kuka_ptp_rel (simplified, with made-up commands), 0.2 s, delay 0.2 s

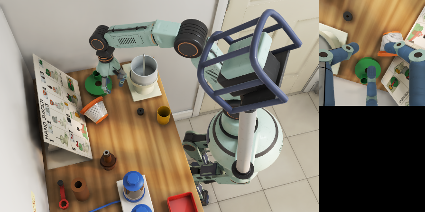R joints 1 22 83 9 74 -27, 485 32 210, -15 15 -98, 91 40 -8, 51, tips 0 -34 147, 29 17 147, -29 16 147. Torso joints 186. Base. Camera 113 863 1570, 10 -50 -86, -97 -26 4

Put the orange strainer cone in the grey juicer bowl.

PTP_REL {A1 0.38, A2 2.20, A3 -2.62, A4 0.81, A5 2.04, A6 12.82}
GRIP(51.6)
